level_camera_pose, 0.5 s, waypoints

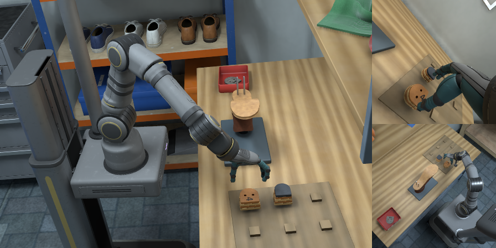R 79 887 953, 0 100 1, 100 0 3, 72, tips 13 -3 105, 18 81 105, 3 82 105. Base. Camera 1002, -6 58 81, 99 10 0
R520722488500600501600500503072t500500500i500500500m500500500 B500500500

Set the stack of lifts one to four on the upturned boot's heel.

R520729486500600500600500503072
